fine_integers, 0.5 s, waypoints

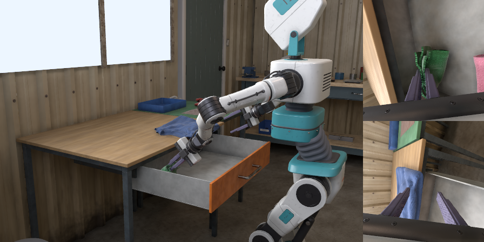R 491 -258 832, 87 0 -50, -50 0 -87, 76. L 556 274 718, 72 1 -70, -70 -1 -72, 10. Base. Camera -344 1608 1303, 52 -83 -22, -85 -53 0
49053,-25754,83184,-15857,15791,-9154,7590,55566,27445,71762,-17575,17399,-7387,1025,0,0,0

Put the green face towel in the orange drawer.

49066,-25773,83203,-15850,15793,-9154,7590,53256,27433,69363,-17565,17392,-7398,607,-17,-1,-1
